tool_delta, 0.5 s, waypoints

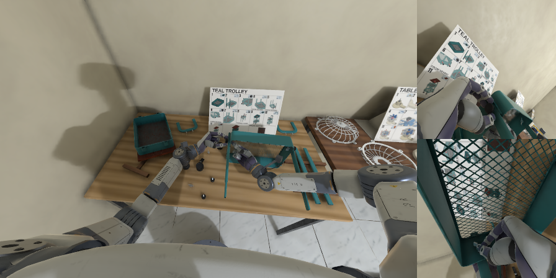R 122 534 425, -79 -44 43, 11 59 80, 0, tips 19 41 124, 17 52 125, 6 45 63, -10 43 56, -22 42 50. L 80 520 437, 99 0 -15, -14 20 -97, 18, tips 14 -29 124, 25 -62 126, 6 -61 125, -10 -42 56, -22 -42 51. Base. Head 5 49. Camera 679, 0 76 65, 100 0 0

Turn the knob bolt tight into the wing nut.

R499500501500500500500t501515494i503484493m500501499r500500500l500500500 L501501502500500428514t502506500i499492499m500494500r500502508l501503507 B500500500 E500500
